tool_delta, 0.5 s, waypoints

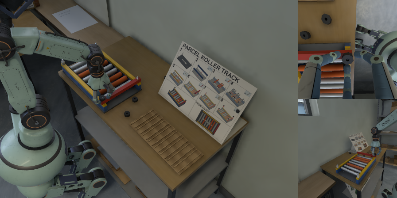R -222 1011 911, 0 100 0, -99 0 -17, 39, tips 0 -28 147, 24 14 147, -24 14 146. Base. Camera 1108, 0 75 66, 100 0 0

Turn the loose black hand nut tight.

R500499500500500529481t500510498i490494497m510495497
